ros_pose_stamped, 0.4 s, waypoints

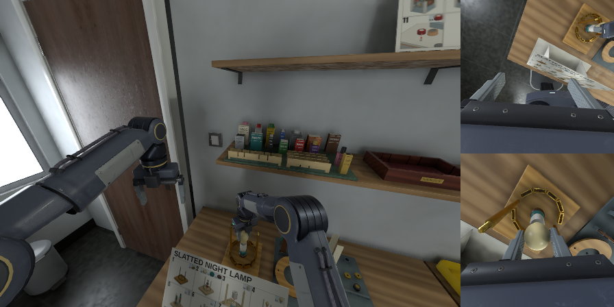R 574 -96 922, 1 0 -100, 33 -94 0, 44. L 457 186 1260, 0 0 -100, 0 -100 0, 110. Base. Camera 66 -4 1592, 91 -5 -41, -5 -100 0
right_pose: {position: {x: 0.5737, y: -0.0963, z: 0.9225}, orientation: {x: -0.986, y: -0.169, z: -0.004, w: 0.001}}
right_gripper: {position: 0.0435}
left_pose: {position: {x: 0.4568, y: 0.1860, z: 1.2601}, orientation: {x: -1.000, y: 0.000, z: 0.001, w: 0.000}}
left_gripper: {position: 0.1100}
base: {forward: 0.0000, left: 0.0000, turn_left: 0.000}

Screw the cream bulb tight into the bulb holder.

right_pose: {position: {x: 0.5725, y: -0.0961, z: 0.9227}, orientation: {x: -1.000, y: -0.017, z: -0.001, w: 0.001}}
right_gripper: {position: 0.0376}
left_pose: {position: {x: 0.4569, y: 0.1861, z: 1.2601}, orientation: {x: -1.000, y: 0.000, z: 0.000, w: 0.000}}
base: {forward: -0.0001, left: 0.0000, turn_left: 0.000}
